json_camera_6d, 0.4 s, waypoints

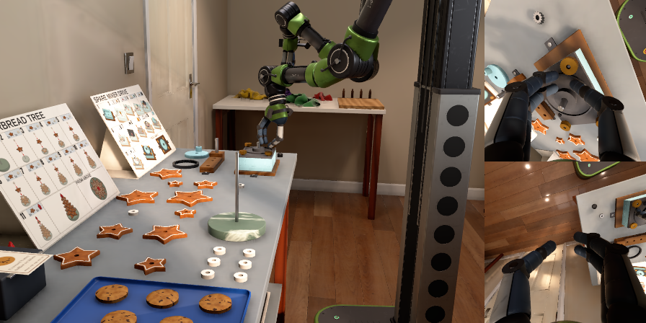R 186 -351 1943, -3 96 29, -33 26 -91, 27, tips 0 -23 145, 12 21 146, -12 21 146. L 90 -68 1740, -26 86 43, 63 49 -61, 16, tips 0 15 144, 12 -18 147, -12 -18 147. Base. Camera 1302, 1 -97 -25
{"right": {"position": [0.186, -0.351, 1.943], "rotation": [0.943, 0.124, -0.310, -0.333, 0.263, -0.906], "gripper": 0.027, "thumb": [0.000, -0.023, 0.145], "index": [0.012, 0.021, 0.146], "middle": [-0.012, 0.021, 0.146]}, "left": {"position": [0.090, -0.068, 1.740], "rotation": [0.737, -0.114, 0.666, 0.625, 0.489, -0.608], "gripper": 0.016, "thumb": [0.000, 0.015, 0.144], "index": [0.012, -0.018, 0.147], "middle": [-0.012, -0.018, 0.147]}, "base": [0.000, 0.000, 0.000]}

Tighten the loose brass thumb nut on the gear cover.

{"right": {"position": [0.194, -0.353, 1.947], "rotation": [0.942, 0.129, -0.309, -0.333, 0.258, -0.907], "gripper": 0.027, "thumb": [0.000, -0.023, 0.145], "index": [0.012, 0.021, 0.146], "middle": [-0.012, 0.021, 0.146]}, "left": {"position": [0.116, -0.074, 1.757], "rotation": [-0.249, -0.240, 0.938, 0.920, 0.244, 0.306], "gripper": 0.021, "thumb": [0.000, 0.020, 0.146], "index": [0.012, -0.018, 0.147], "middle": [-0.012, -0.018, 0.147]}, "base": [-0.002, -0.001, -0.005]}
